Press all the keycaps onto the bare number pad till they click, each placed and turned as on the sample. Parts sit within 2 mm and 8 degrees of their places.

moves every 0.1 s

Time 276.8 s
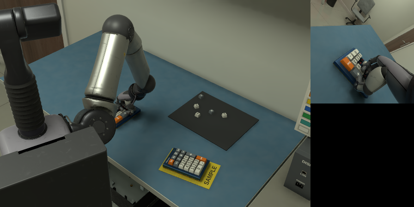C538 R474739535500600500423500564009t514524591i515554592m506537560r492534553e475629494

R500499499500500500500
hold
R499499500501500501500
R494499503505500506500
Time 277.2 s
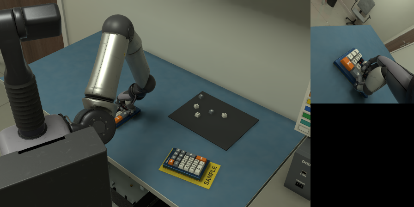C538 R474739535500600500423500564009t514524591i515555592m506537562r492534555e475629494

R489500505510500511500
R489503505509500511500
R493506503t501500499
R497510501503500503500
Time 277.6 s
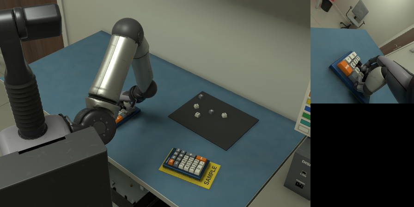C538 R471740537490599508424487563009t514524590i515555592m506537562r492534555e482631494

R499513499e513512504
R499513499t501500501
hold
hold
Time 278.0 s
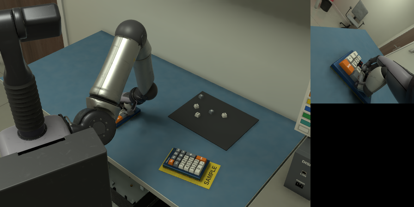C538 R471741536489599510424486563007t514526587i515555591m506537562r492534555e484633494

Rt502498504
Rt502497505i500499501
hold
R498508501t502496506
R499500501i500499501
R501491501499501500500t503496506
R509486503499503500500t503495506
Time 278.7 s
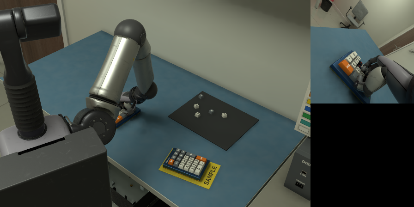C538 R471740537490599509424486563007t515526590i515554592m506537562r492534555e483632494

R521484504499505499500t502495505
R538487507499509499500t500499501i500500499
R552492510499512498500t498502498
R562497512498514498500t498503497e513509502
